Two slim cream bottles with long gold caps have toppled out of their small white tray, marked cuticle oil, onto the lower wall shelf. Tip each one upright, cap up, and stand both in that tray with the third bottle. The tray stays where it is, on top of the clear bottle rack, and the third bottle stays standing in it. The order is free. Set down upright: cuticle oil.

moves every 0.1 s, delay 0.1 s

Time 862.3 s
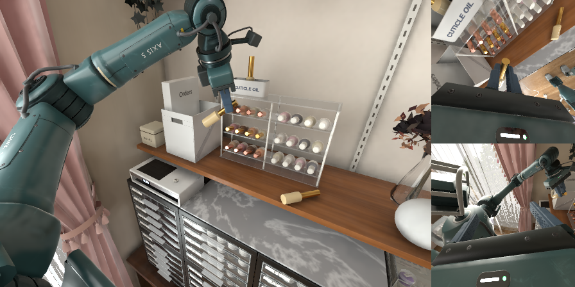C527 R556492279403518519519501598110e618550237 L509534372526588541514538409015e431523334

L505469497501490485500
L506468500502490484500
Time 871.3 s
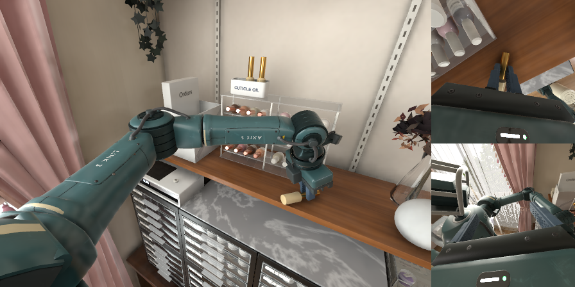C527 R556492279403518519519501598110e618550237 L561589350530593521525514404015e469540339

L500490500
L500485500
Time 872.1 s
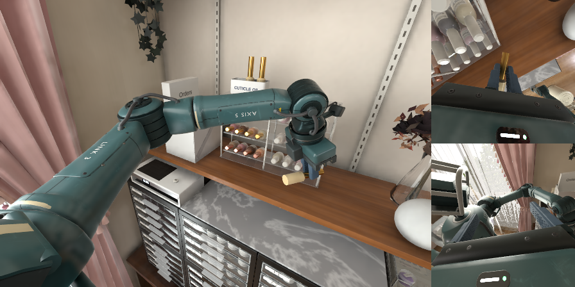C527 R556492279403518519519501598110e618550237 L559570351537590523526514404015e464533339

L486460512505500482500
L484461513504500482500
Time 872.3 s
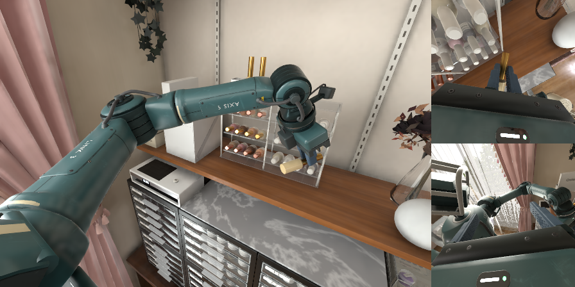C527 R556492279403518519519501598110e618550237 L557561353549583527528514405015e456533340

L482462515505500481500e459501496
L480463516505500481500e460502494
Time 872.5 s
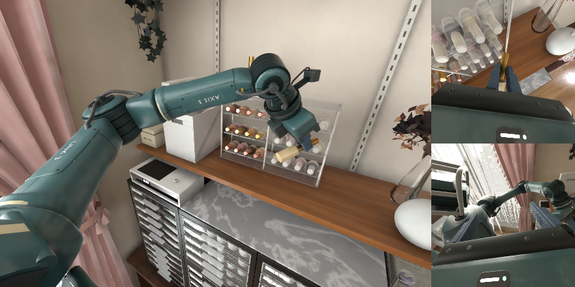C527 R556492279403518519519501598110e618550237 L553552356560574529530513405015e448533340

L479463516505500482500e464508494
L478464518505500482500e464509492
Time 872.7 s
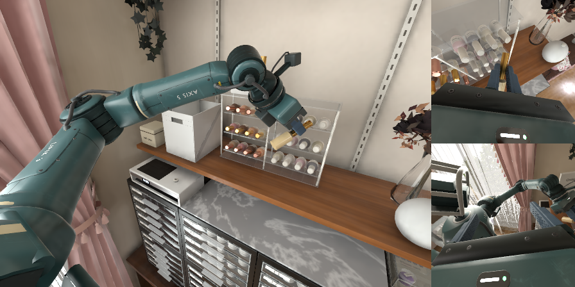C527 R556492279403518519519501598110e618550237 L549543359570564532531512406015e439533338

L477467519505500481500
L476467520505500481500
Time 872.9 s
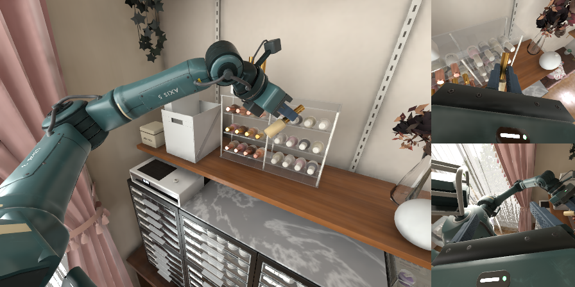C527 R556492279403518519519501598110e618550237 L544536363578552534533511406015e432535337

L475467521505500481500
L475468522505499482500
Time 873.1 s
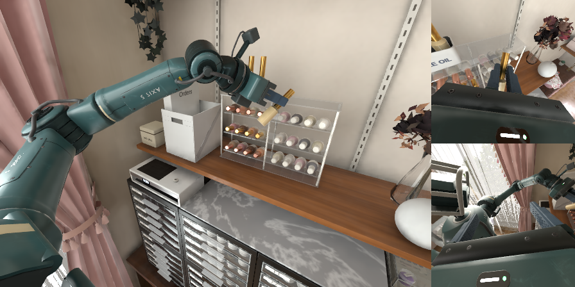C527 R556492279404518519519501598110e618550237 L539528367585539535534510407015e424537334

L475470523505499482500
L475471525505500481500
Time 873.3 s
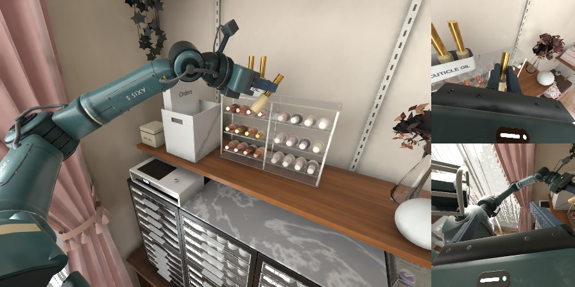C527 R556492279403518519519501598110e618550237 L533521372589525537536508407015e419539332

L475473527505500481500
L475474528505500481500
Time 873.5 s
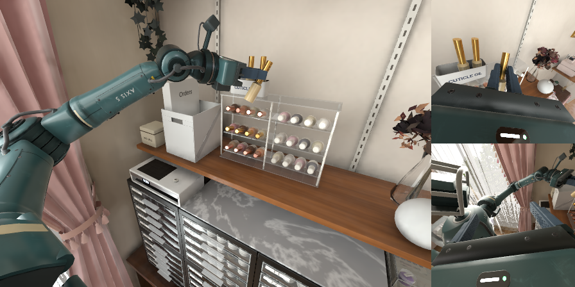C527 R556492279403518519519501598110e618550237 L528515377592511538537506407015e415542330

L478477531505500482500
L481480534505500482500
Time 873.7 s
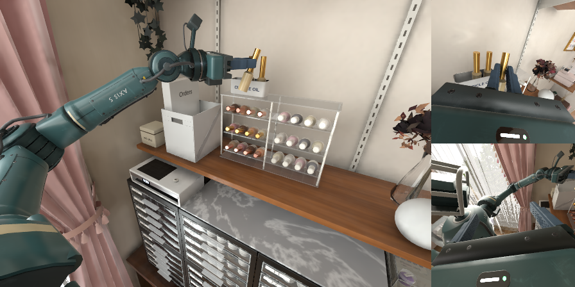C527 R556492279404518519519501598110e618550237 L522509383593496538538504407015e413544329

L488484535505500483500
L494489534504499485500
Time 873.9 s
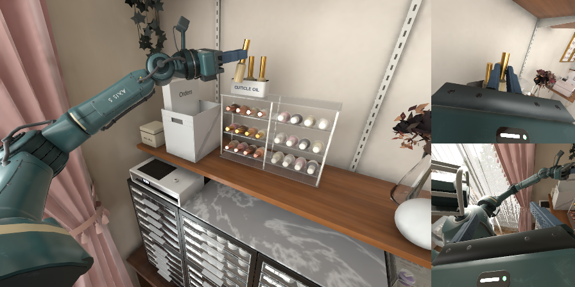C527 R556492279404518519519501598110e618550237 L518504391591482537538502408015e415549330

L501495526503499490500
L504498517502500495500
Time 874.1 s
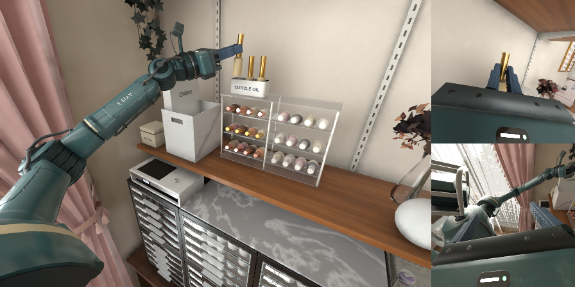C527 R556492279404518519519501598110e618550237 L516501399588471537539500408015e421555333

L503499509
hold
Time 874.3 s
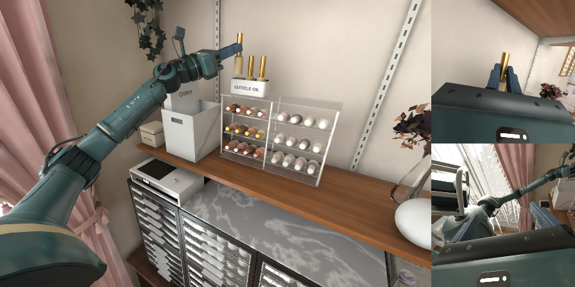C527 R556492279404518519519501598110e618550237 L517501403587466536539500408015e426558334

hold
hold
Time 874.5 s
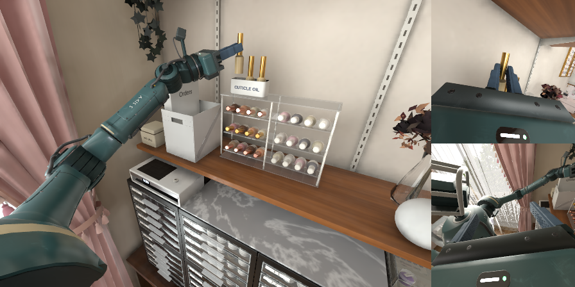C527 R556492279404518519519501598110e618550237 L517501404587466536539500408015e427558335

hold
L501501501
L502502503
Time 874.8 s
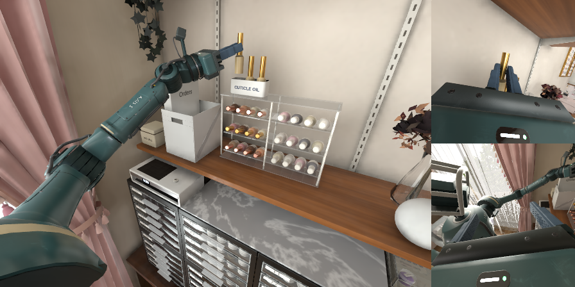C527 R556492279404518519519501598110e618550237 L517501404587466536539500408015e427558335

L503505504
L502508504
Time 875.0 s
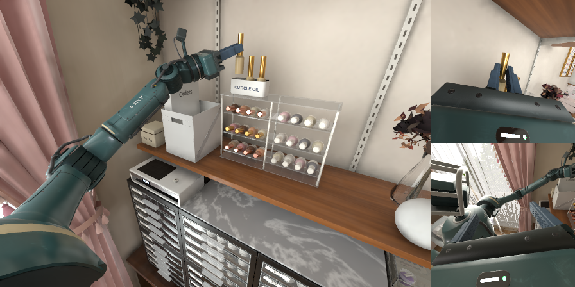C527 R556492279404518519519501598110e618550237 L518501404587466536539500408015e428558335

L501511503
L501512501
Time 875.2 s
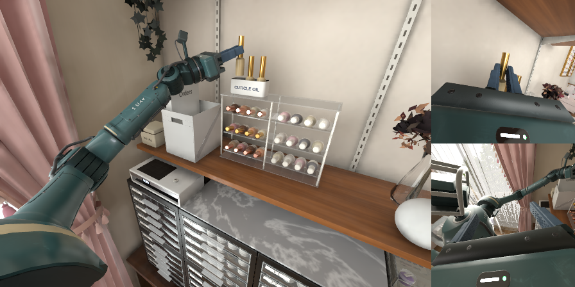C527 R556492279403518519519501598110e618550237 L518503405587466536539500408015e429559335

L500515500
L500517500
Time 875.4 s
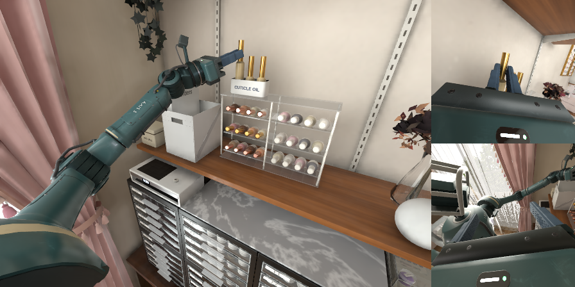C527 R556492279404518519519501598110e618550237 L519505405587466536539500408015e429561335

L500516500
L500513500
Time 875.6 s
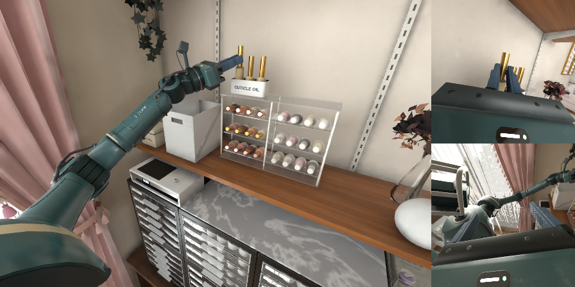C527 R556492279403518519519501598110e618550237 L518509406587466536539500408015e429564334

L500510500
L501508500
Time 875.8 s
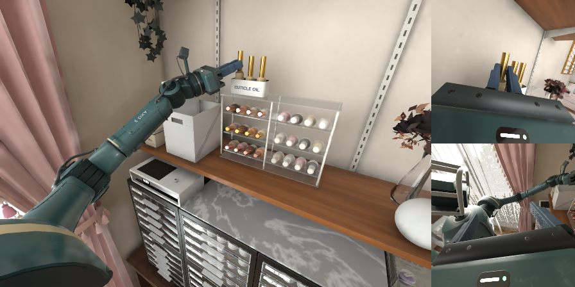C527 R556492279403518519519501598110e618550237 L518512406587466536539500408015e429566333

L501506500
L500504499
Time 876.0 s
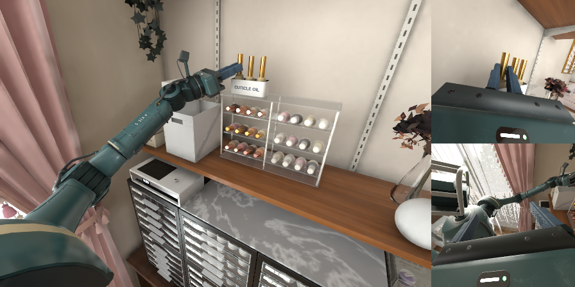C527 R556492279403518519519501598110e618550237 L518514406587466536539500408015e429567333

L500502499
L500502500500500500500
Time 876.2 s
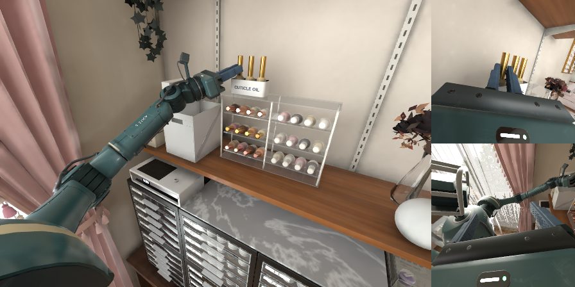C527 R556492279403518519519501598110e618550237 L518515405587466536539500408015e429568333

hold
hold
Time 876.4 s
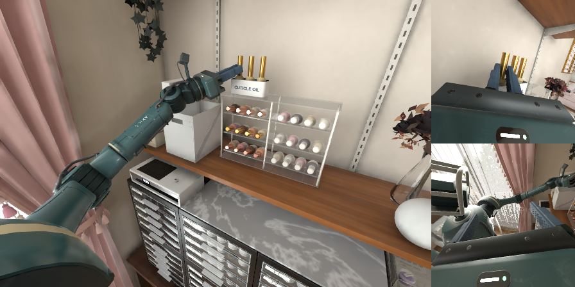C527 R556492279403518519519501598110e618550237 L518515405587465536539501408015e429568333

L500502501500500500510
L500502501500500500507
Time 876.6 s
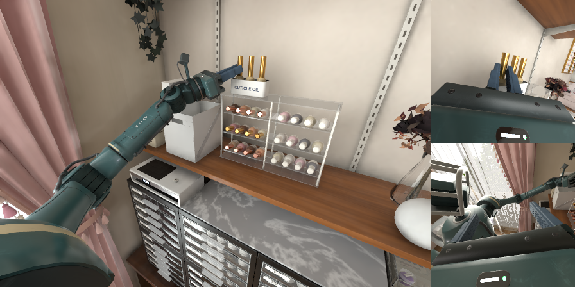C527 R556492279403518519519501598110e618550237 L518515405587465536539501408015e429568333

hold
L500500500
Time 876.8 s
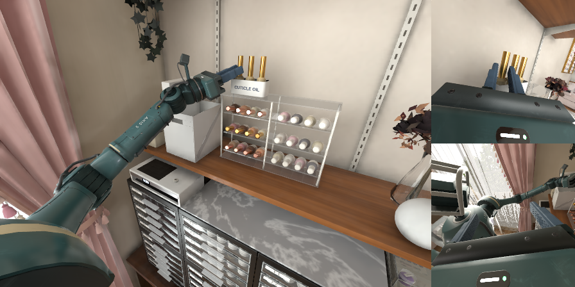C527 R556492279403518519519501598110e618550237 L518516405587465536539501408022e429568333

L499500499
L496500498
